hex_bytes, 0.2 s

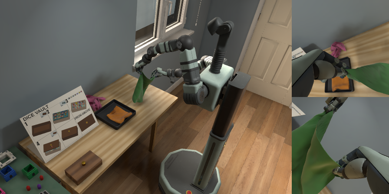R 128 1003 1533, -72 69 4, -68 -72 14, 0, tips 12 36 105, 19 41 105, 2 39 106, -10 38 102. L 33 894 1416, 18 98 11, 98 -17 -10, 0, tips 13 -40 104, 22 -43 106, 2 -39 105, -8 -36 47. Base. Camera 1194, 5 62 79, 100 -8 0

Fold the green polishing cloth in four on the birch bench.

809803808806810811FFF800800800800800800800800800800800800800800800800800800FFF800800800800800800800800800800800800800800800
